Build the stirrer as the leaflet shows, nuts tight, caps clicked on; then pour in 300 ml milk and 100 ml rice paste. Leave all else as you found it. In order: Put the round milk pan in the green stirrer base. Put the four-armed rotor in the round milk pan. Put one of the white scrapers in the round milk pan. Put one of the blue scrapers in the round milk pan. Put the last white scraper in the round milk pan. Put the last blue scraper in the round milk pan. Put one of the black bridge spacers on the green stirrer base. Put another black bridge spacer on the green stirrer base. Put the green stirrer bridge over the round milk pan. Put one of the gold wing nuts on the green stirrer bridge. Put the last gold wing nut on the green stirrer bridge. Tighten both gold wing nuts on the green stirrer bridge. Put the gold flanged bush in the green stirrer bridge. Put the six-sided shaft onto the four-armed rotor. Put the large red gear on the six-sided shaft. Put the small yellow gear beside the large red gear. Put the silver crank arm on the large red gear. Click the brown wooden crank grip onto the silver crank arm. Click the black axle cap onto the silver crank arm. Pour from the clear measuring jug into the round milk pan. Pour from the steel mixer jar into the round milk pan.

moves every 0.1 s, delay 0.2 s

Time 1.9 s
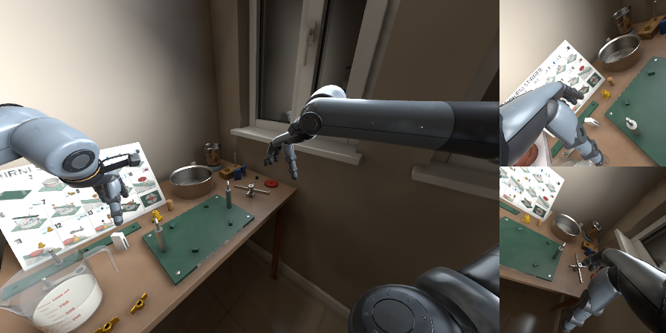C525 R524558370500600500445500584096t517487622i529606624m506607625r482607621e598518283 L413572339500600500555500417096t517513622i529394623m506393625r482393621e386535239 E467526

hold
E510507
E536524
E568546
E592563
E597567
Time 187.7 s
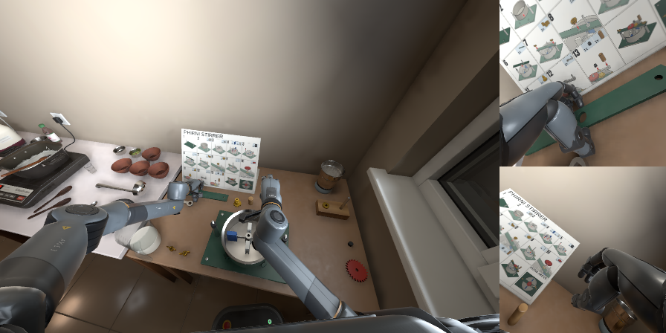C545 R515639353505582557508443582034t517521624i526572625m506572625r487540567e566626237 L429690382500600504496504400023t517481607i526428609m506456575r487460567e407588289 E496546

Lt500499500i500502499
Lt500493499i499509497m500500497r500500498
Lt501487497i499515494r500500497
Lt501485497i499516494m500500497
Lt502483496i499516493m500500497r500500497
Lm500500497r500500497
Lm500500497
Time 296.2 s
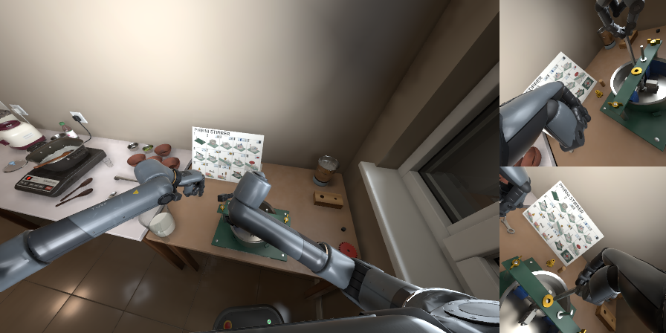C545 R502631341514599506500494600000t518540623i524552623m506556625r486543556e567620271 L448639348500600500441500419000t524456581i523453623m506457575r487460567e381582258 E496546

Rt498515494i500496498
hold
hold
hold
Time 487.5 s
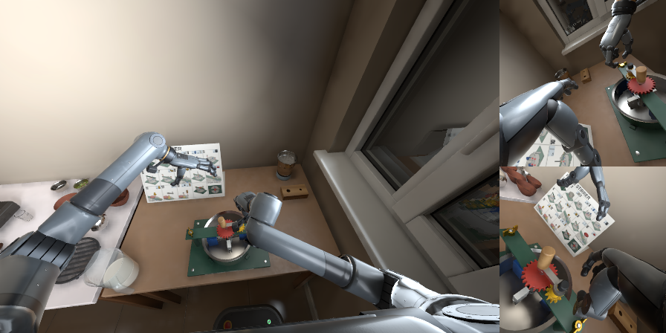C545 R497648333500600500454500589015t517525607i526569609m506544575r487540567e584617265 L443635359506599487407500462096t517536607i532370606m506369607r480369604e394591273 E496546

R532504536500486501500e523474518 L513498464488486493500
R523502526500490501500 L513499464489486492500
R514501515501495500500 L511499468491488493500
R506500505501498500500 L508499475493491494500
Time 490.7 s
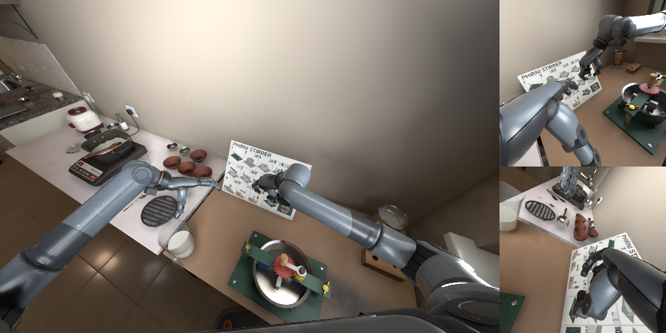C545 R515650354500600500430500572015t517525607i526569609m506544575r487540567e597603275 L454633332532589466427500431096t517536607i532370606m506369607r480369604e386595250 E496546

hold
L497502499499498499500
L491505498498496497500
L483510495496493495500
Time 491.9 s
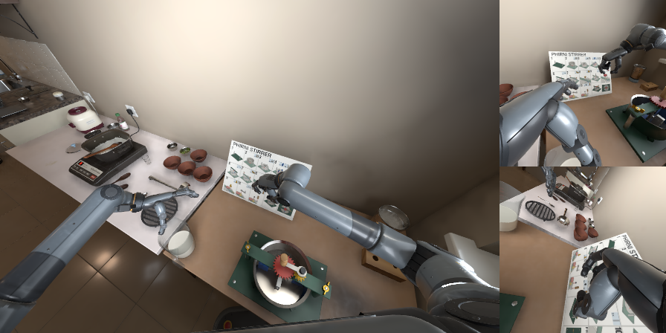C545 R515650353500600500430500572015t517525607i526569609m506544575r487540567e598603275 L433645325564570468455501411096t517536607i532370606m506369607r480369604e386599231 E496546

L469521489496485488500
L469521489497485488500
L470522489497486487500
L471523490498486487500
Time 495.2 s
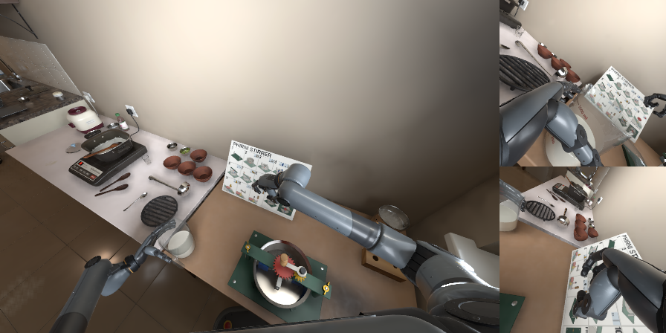C545 R515650353500600500430500572015t517525607i526569609m506544575r487540567e598603275 L420678315596519520520500402096t517530614i531378613m506377614r480377611e409617220 E496546

L503500501
L503499501
hold
hold
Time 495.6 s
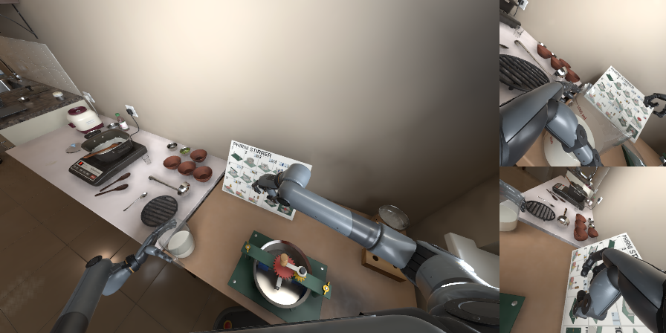C545 R515650353500600500430500572015t517525607i526569609m506544575r487540567e598603275 L421678316596519520520500402096t517530614i531378613m506377614r480377611e410617220 E496546

Lt500497502i500504503m500502502r500503502
Lt500494503i499506505m500505504r501505504
Li499507504r501505504
Li499508504m500505503r501505504
Li500504501m500505503r501506504
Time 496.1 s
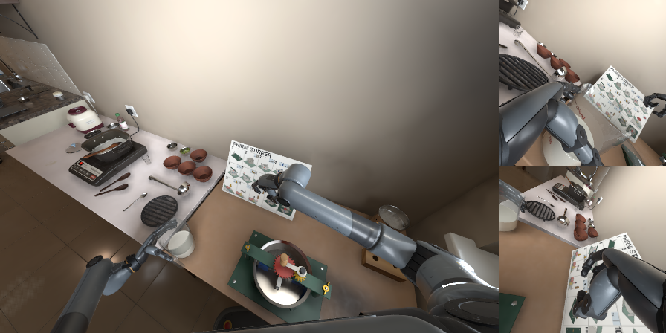C545 R515650353500600500430500572015t517525607i526569609m506544575r487540567e598603275 L422678316596519520520500402096t517526616i530382617m506380617r481380613e410617220 E496546

Li500501501m500505504r501506504
Lm500505503r501506503
Lt500498500i500499500m500505503r501506503
Lt500497501i500501500m500506503r501506502
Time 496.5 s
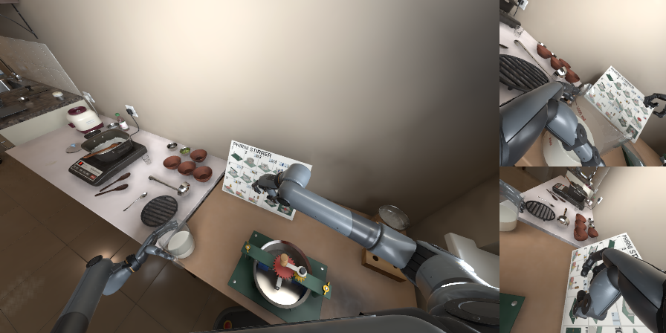C545 R515650353500600500430500572015t517525607i526569609m506544575r487540567e598603275 L421678316596519520520500402096t517523617i530384618m506386621r481387618e410617220 E496546

Lt500496502i500501500m500501500r500505502
Lt500496502m500500499r500504501
Lt500494503r501506500
Lt500494503
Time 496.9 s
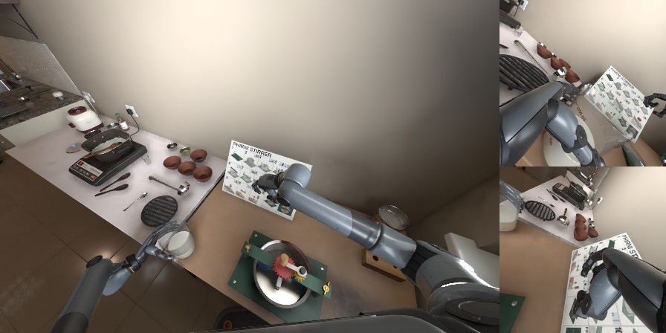C545 R515650353500600500430500572015t517525607i526569609m506544575r487540567e598603275 L421678316596519520520500402096t517521618i530385618m506390623r482393621e410617220 E496546

Lt500494502i500502501m500501500r500497500
Lt500485504i500508503m500505501
Lt500474505i499514505m500508502
Lt500472505i499516505m500510502
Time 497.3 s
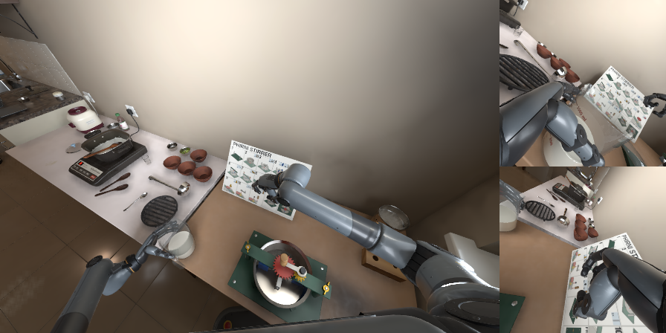C545 R515650353500600500430500572015t517525607i526569609m506544575r487540567e598603275 L421678316596519520520500402096t517517620i530385618m506389622r482394621e410617220 E496546

Lt500473504i499516505m500511502r500505501
Li499516505
Li499516505
Lt501473504i499516505r500500501
hold
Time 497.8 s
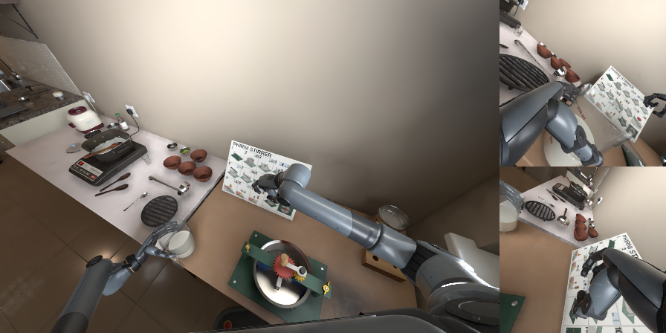C545 R515650353500600500430500572015t517525607i526569609m506544575r487540567e598603275 L421678316596519520520500402096t517514621i530386619m506389623r482395621e410617220 E496546

Li499517505m500512502r500502501
Lt501476503i499516505m500515502r500503500
L501499500t501472504i498522508m500518502r500503500
L501497500i499522508
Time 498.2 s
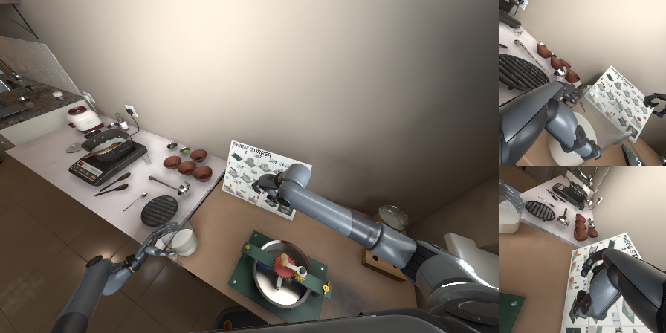C545 R515650353500600500430500572015t517525607i526569609m506544575r487540567e598603275 L421678316596519520520500402096t517506623i529391620m506393623r482395622e410617220 E496546

L501494500i499521506m500515501r500502500
L501490499t502472502i499517504m500512500
L500485499
L499483500t505470503i499514503r500502500
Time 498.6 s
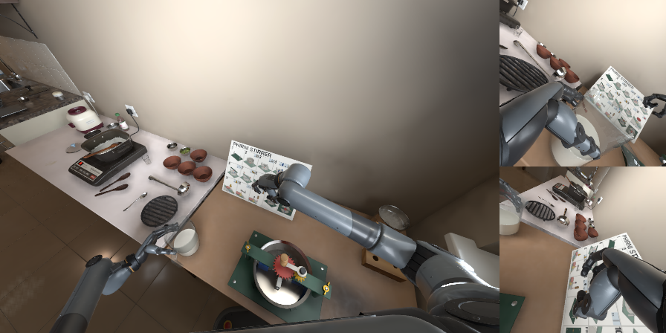C545 R515650353500600500430500572015t517525607i526569609m506544575r487540567e598603275 L422677316596519520520500402091t514505624i529397625m506400625r483398622e410617219 E496546

L500486500e494494493
L501490499t506474502i500512503m499513501
Lt502493499i500505501m499508500
L500499500t499504499i500501500m500500499
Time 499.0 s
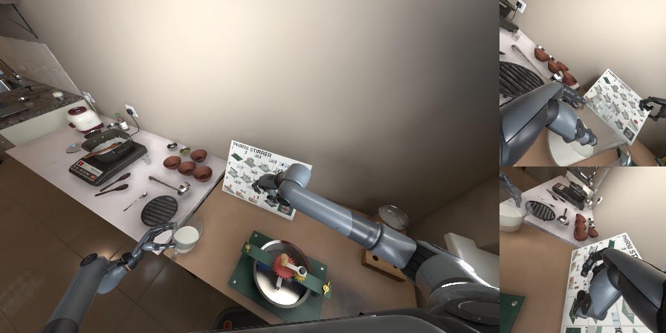C545 R515650353500600500430500572015t517525607i526569609m506544575r487540567e598603275 L422671316596520520520500402059t518483627i528408627m506407625r483400622e408615215 E496546

Lt498511499i501496499m500497500r500499499
Lt498515499i501492498m500495500r500498499
Lt499510498i501495498m500498500r500499499
Lt500505499
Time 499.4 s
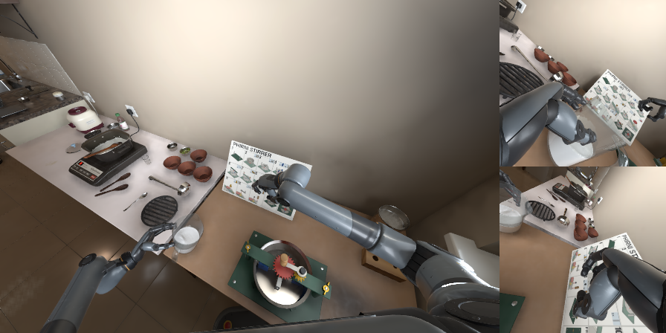C545 R515651353500600500430500572015t517525607i526569609m506544575r487540567e598603275 L421670316596519520520500402061t517486626i528408627m506408625r483400622e407615214 E496546

Lr500501500
Lt501499500i500502500m500502500r500501500
hold
Lt500498500i500503500m500502500r500501500
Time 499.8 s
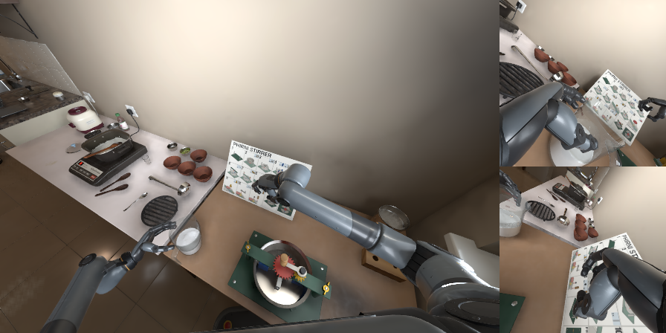C545 R515651353500600500430500572015t517525607i526569609m506544575r487540567e598603275 L421670316596519520521500402072t516494625i528404625m506407625r483400621e408615214 E496546

L500501500t500497500i500503500m500502500r500502500
Lt500501499i500502499m500505500r500505500
Lt500501499i500497499m500505500r500505500
Lt500500499m500505500r500505500
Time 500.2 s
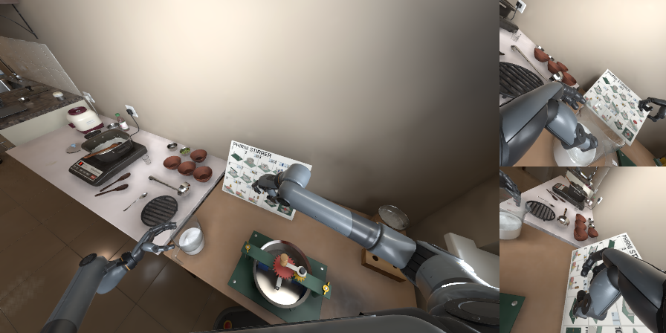C545 R515651353500600500430500572015t517525607i526569609m506544575r487540567e597603275 L421671316596519520521500402067t517492625i528407625m506410625r483401621e407615214 E496546

Lt500497500m500505500r500505500
Lt500496500m500505500r500505500
Lt500496500m500501500r500505500
Lt500497500m500499500r500505500
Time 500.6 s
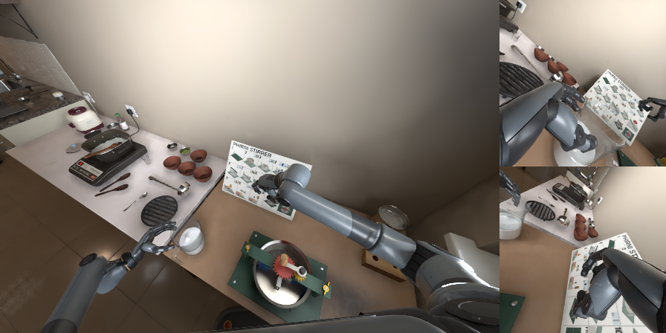C545 R515651353500600500430500572015t517525607i526569609m506544575r487540567e597603275 L421671316596519520521500402065t517491624i528404624m506415625r483408621e408615214 E496546

Lt500497500m500498500r500505500
L499500499t500509500i500504500m500492500r500496500
L496500499t500517500i500499501m500487500r499489500
L492499499t500519499i501492500m500483500r499484500
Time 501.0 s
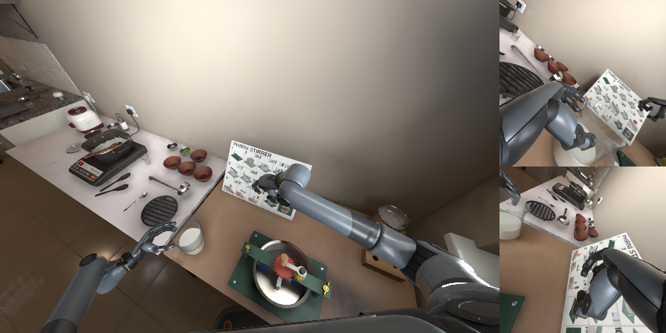C545 R515651353500600500430500572015t517525607i526569609m506544575r487540567e597603275 L421671316596519520520500402063t517489624i528405624m506414625r484413621e407615214 E496546

L486496499500501500500t500519497i501486498m500483499r498483499
L479490499500503499500t500516494i502485494m500483495r498483496
L472481501500507498500t500514494i501489494m500488495r499488496
L466471503500509498500i501492496
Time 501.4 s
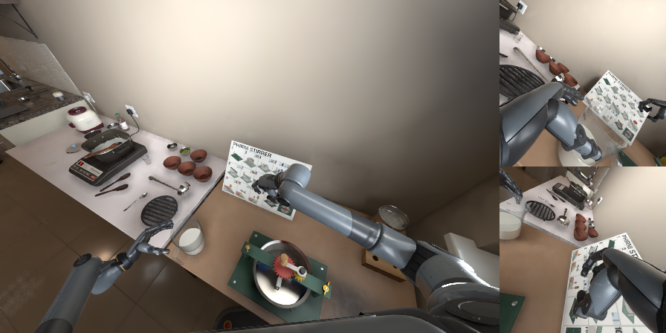C545 R515651353500600500430500572015t517525607i526569609m506544575r487540567e597603275 L417669315596519519519500402096t517511622i529394624m506395624r482395621e406614215 E496546

L463464505501510498500t500503498i501493496m500497499
L462462505501509498500r500499499
L463462504500506498500
L468466503500504499500e481483511
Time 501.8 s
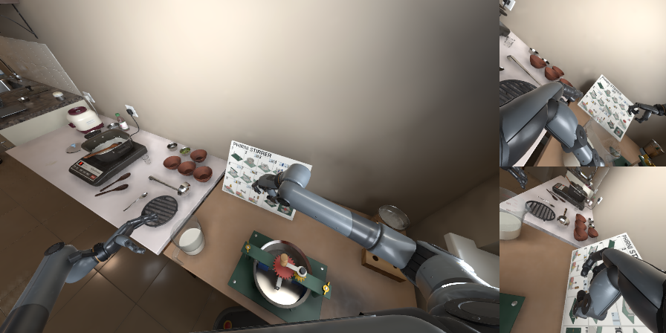C545 R515651353500600500430500572015t517525607i526569609m506544575r487540567e598603275 L400654316599516505505500400096t517521617i530388621m506385620r481386617e396608224 E496546

L477476502
L487486501
L495494500
hold
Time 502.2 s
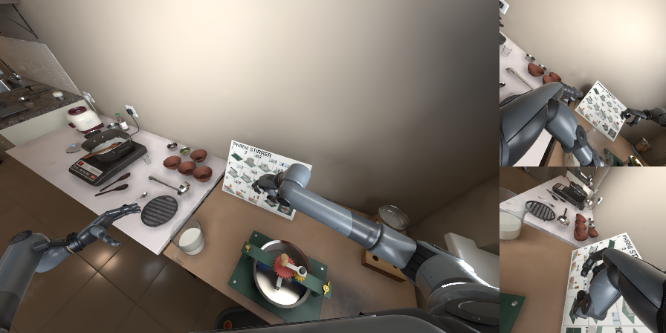C545 R515650353500600500430500572015t517525607i526569609m506544575r487540567e598603275 L390644317599515502502500400096t517521617i530387621m506385620r481385616e390603227 E496546

hold
hold
hold
R500501500 L500502500
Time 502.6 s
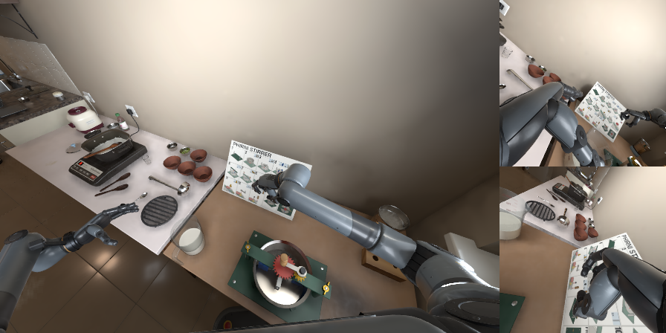C545 R515650353500600500430500572015t517525607i526569609m506544575r487540567e597603275 L389643317599515502502500400096t517521617i530387621m506385620r481385616e390603227 E496546

R500506500e500506500 L500506500e500506499
R500514500e500515500 L500514500e500514499
R500521500e500521500 L500521500e500520499
R500526500e499523499 L500525500e501523502
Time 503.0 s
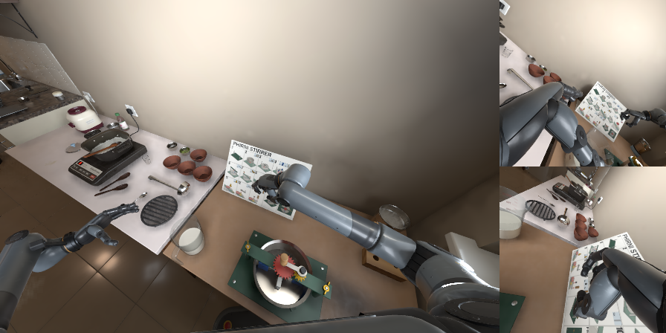C545 R515651353500600500430500572015t517525607i526569609m506544575r487540567e597603275 L389644317599515502502500400096t517521617i530387621m506385620r481385616e390603228 E496546

R500527500e499523499 L500526500e501523502
R500524500e500522499 L500524500e501522501
R501521500e500521500 L500521500e500521500
R501520500e500521500 L500520500e500521499
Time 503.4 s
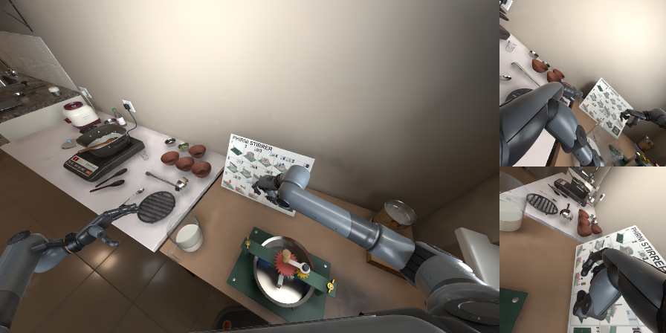C545 R515652353500600500430500572015t517525607i526569609m506544575r487540567e597604275 L389645317599515502502500400096t517521617i530387621m506385620r481385616e390603228 E496546

R500521500e500521500 L500520500e500521499
R500521500e500521500 L500521500e500521499
R500518500e501520500 L500519500e500520498
R500513499e501518501 L500514500e499518496
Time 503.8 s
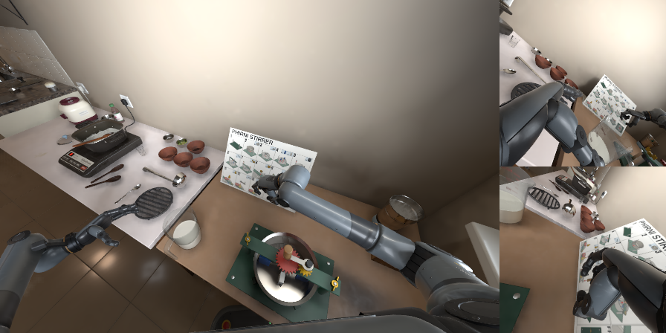C545 R515652353500600500430500572015t517525607i526569609m506544575r487540567e597604275 L389645317599515502502500400096t517521617i530387621m506385620r481385616e390603228 E496546

R500506500e501510501 L500506500e499510496
hold
hold
hold
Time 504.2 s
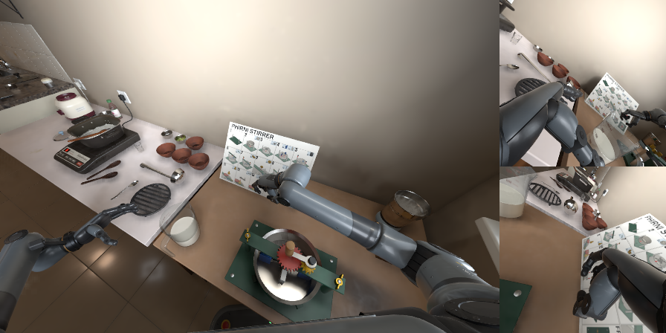C545 R515650353500600500430500572015t517525607i526569609m506544575r487540567e598603275 L389643317599515502502500400096t517521617i530387620m506385620r481385616e390603227 E496546

hold
L507502503500502500500
L516504506500506499500
L530507511499510497500
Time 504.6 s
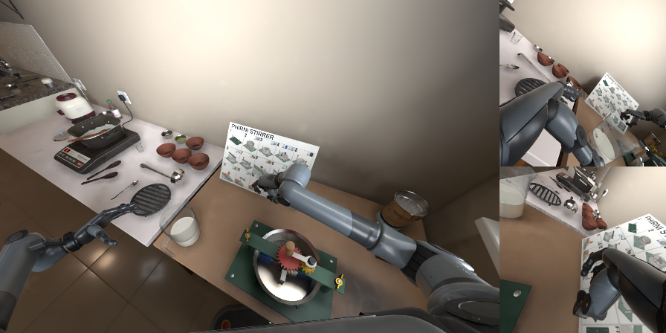C545 R515650353500600500430500572015t517525607i526569609m506544575r487540567e598603275 L389643317599515502502500400096t517521617i530387620m506385620r481385616e390603227 E496546

L541510515499514497500
L547511517500516497500
L546511517500516497500
L535508513499512498500
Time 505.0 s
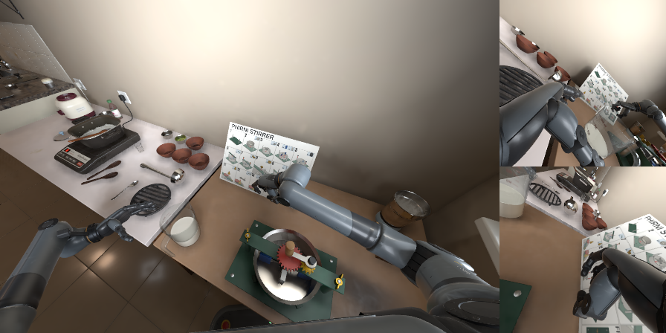C545 R515650353500600500430500572015t517525607i526569609m506544575r487540567e598603275 L404647322598511485485500401096t517521617i530387620m506385620r481385616e392605235 E496546

L521505508499508499500
L510502503
L503501500500501500500
hold
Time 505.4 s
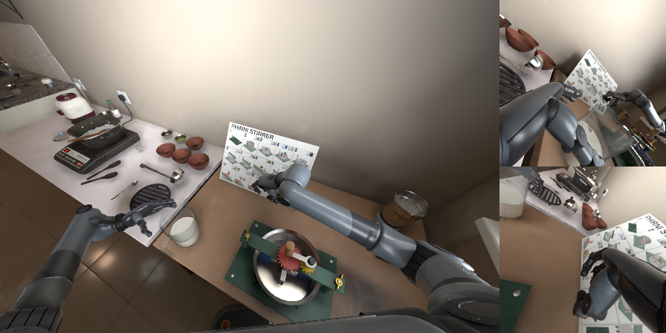C545 R515650353500600500430500572015t517525607i526569609m506544575r487540567e597603275 L417649326595507469469499405096t517521617i530387620m506385620r481385616e397608247 E496546

hold
hold
hold
L501501500t500502499i500498497m500499499r500499499
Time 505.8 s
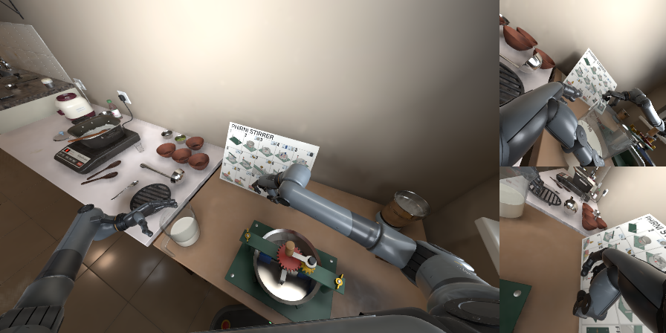C545 R515650353500600500430500572015t517525607i526569609m506544575r487540567e598603275 L417650326595507469469499405096t517521617i530387620m506385620r481385616e397608247 E496546

L503503499t500504499i501494496m500496498r500496498
L506506498t500504499i501494496
L509507497i500497498
L513507495m500499499
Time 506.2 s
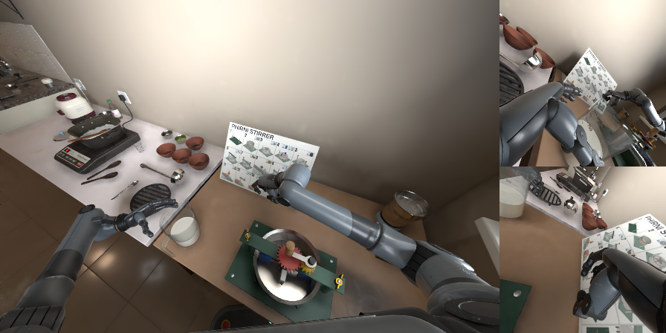C545 R515650353500600500430500572015t517525607i526569609m506544575r487540567e598603275 L418651326595507469469499405096t517523617i530383618m506383619r481383615e397608247 E496546

L518506494
L522505492e502505485
L523503492
L520502493
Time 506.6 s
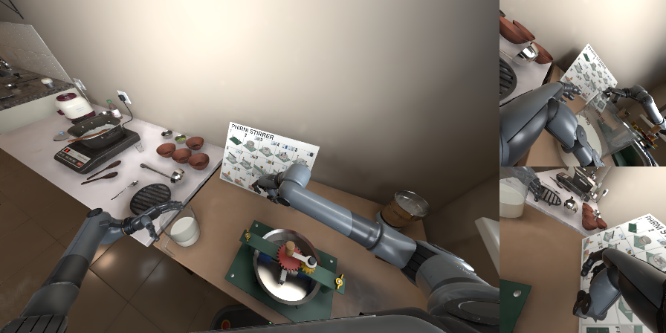C545 R515650353500600500430500572015t517525607i526569609m506544575r487540567e598603275 L426654323595507469469500405096t517525616i530382617m506381618r481382614e399611242 E496546

L515502495
L510501496
L506500498
hold
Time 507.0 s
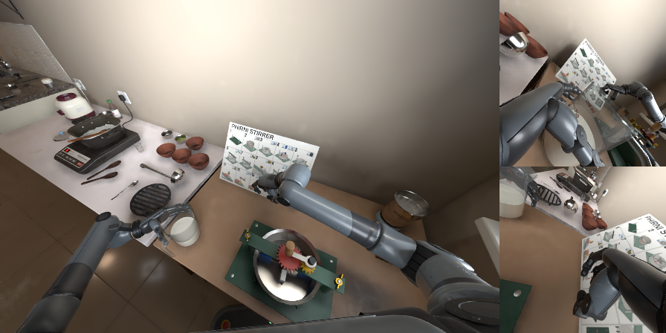C545 R515650353500600500430500572015t517525607i526569609m506544575r487540567e597603275 L432654321595507469469500405096t517525616i530382617m506381618r481382614e400612238 E496546

hold
hold
hold
hold
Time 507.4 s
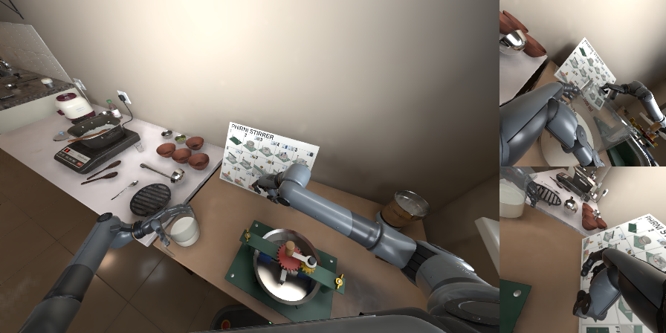C545 R515650353500600500430500572015t517525607i526569609m506544575r487540567e598603275 L433654321595507469469500405096t517525616i530382617m506381618r481382614e401613237 E496546

L501500499
L502500499
hold
L502500500
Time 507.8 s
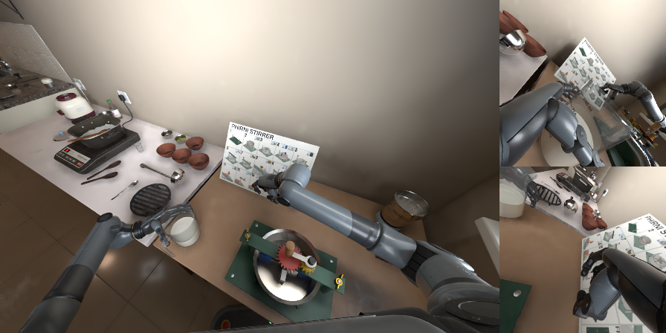C545 R515650353500600500430500572015t517525607i526569609m506544575r487540567e598603275 L433654321595507469469500405096t517525616i530382617m506381618r481382614e401613237 E496546

Lt500497501i499505503m500503502r500504502
Lt500495502i499507504m500505503r501506504
Li499505503m500505503
L500500499t500496502i500501500m500505503r501505503
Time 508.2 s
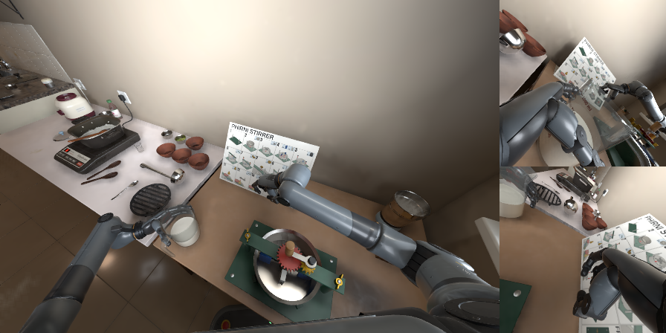C545 R515650353500600500430500572015t517525607i526569609m506544575r487540567e598603275 L434654321595507469469500405096t517522617i530384618m506383619r481385616e401613237 E496546

Lm500505503r501506503
Lm500505503r501506503
Lm500505503r501505502
Lt500498501m500500499r500505501
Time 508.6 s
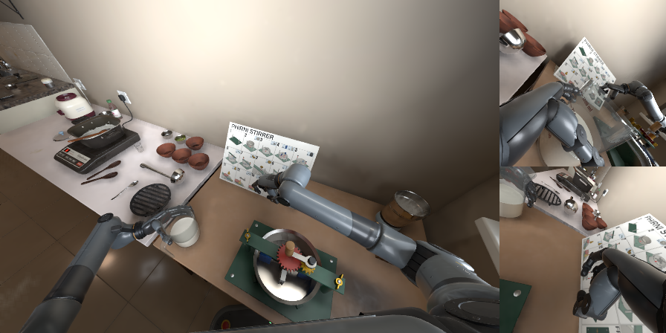C545 R515650353500600500430500572015t517525607i526569609m506544575r487540567e598603275 L434654320595507469469500405096t517519619i530385618m506389623r482392620e401613237 E496546

Lt500495502i500502501m500502500r500499500
Lt500484504i500508503m500506500r500500501
Lt500474505i499513505m500510502r500501501
Lt500471505i499515505m500511502r500505501
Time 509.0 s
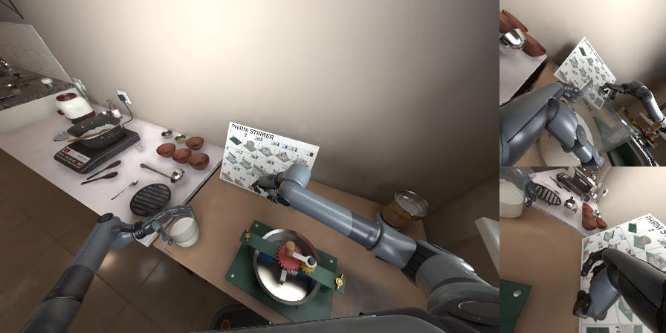C545 R515650353500600500430500572015t517525607i526569609m506544575r487540567e598603275 L434654320595507469469500405096t517518619i530386618m506389623r482393621e401613237 E496546

Li499515505m500512502
hold
hold
hold
